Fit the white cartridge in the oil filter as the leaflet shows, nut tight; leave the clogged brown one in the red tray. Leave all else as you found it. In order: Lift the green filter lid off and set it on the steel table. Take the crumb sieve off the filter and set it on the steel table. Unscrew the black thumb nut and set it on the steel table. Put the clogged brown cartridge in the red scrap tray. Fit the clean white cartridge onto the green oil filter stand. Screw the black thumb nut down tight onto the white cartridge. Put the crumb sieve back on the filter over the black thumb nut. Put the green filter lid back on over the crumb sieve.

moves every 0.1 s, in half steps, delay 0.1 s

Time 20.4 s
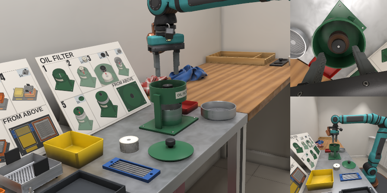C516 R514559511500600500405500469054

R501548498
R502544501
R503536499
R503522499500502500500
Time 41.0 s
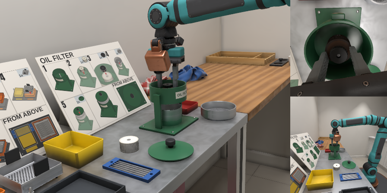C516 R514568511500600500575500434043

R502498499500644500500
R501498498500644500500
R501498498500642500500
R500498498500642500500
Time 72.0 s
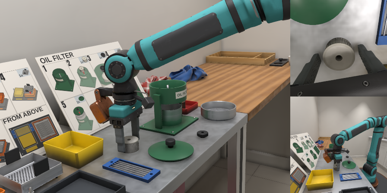C516 R482599466500600500456500410065

R500498500500500500460
R500498500500500500490
R502498499500500500490
R502498499500500500490
hold
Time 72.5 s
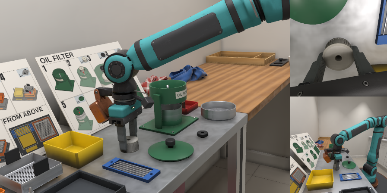C516 R482599466500600500456500410051

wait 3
R503476501
R503452501
R504418504500498500500
R509394509500496500500
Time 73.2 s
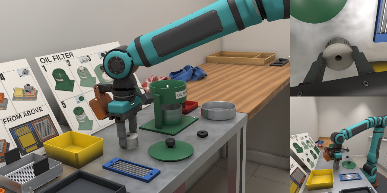C516 R482590466500600500456500410051

R518376522500494500500
R528370535500494500500
R541374554500494500500
R551386569500494500500
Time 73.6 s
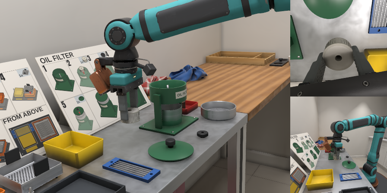C516 R485572471500600500459500409051

R563404586500492500500
R573420597500492500500
R578444606501492497500
R583464613501492497500
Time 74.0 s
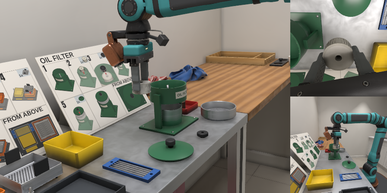C516 R496558486499600499463499407051

R585484617
R585498615502494499500
R576514600502494499500
R561526580
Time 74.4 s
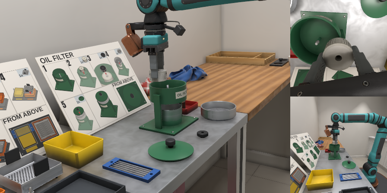C516 R511557507500600499467499406051

R539530550
R519526525
R507518508
hold
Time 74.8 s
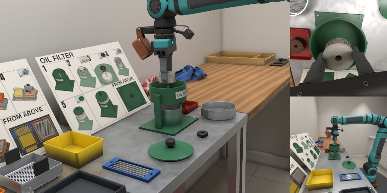C516 R514561511500600500467500405051

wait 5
R501498497
hold
hold
R501500497
R501504497
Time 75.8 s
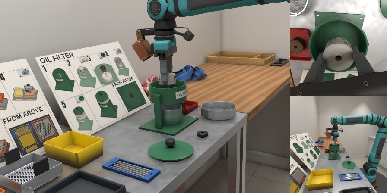C516 R514562511500600500467500405051

R501508497
R502512499
R502512499
R502512499
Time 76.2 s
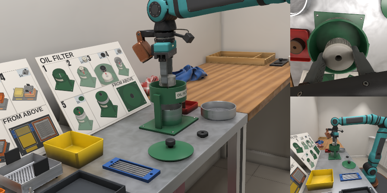C516 R514564511500600500467500405051

R503512497
R503512497
R501512497
R502512499
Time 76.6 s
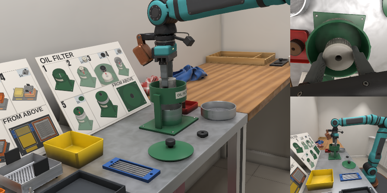C516 R514566511500600500467500405051

R502512499
R502512499
R502512499
R501512497
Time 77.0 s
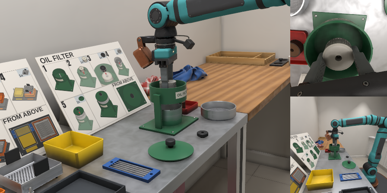C516 R514568511500600500467500405051

R501512497
R501512497
R502512499
R502512499
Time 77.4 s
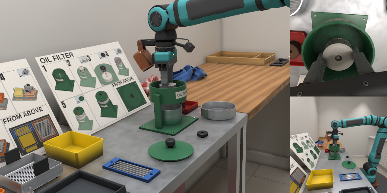C516 R514571511500600500467500405051

R502512499
R501512497
R501512497
R501512497
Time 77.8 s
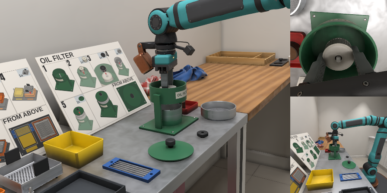C516 R514573511500600500467500405051

R502510499
hold
hold
hold
R501500497500500500517
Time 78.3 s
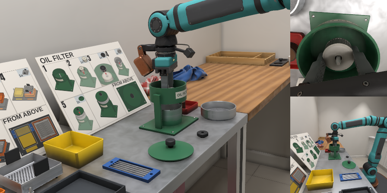C516 R514575511500600500467500405051

hold
hold
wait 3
R502478499
R502458499
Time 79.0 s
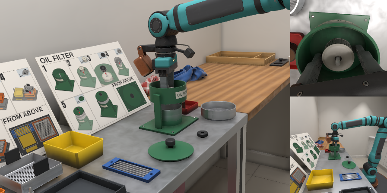C516 R514574511500600500467500405068

R502436499500498500500
R503428497500496500494
R510430486500490500500
R523436469500482500500
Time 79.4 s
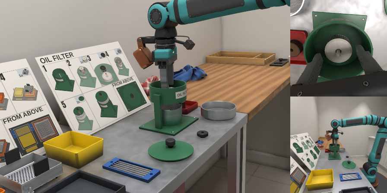C516 R515564511500600500469500405062

R542448447500470500500
R555458430500462500500
R563472419500456500500
R562482418500454500500
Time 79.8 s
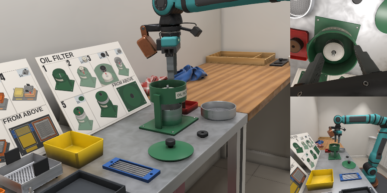C516 R521557502500600500485500401062

R559494421500454500500
R555506427500456500500
R549526437498456500500
R543548443498456500500
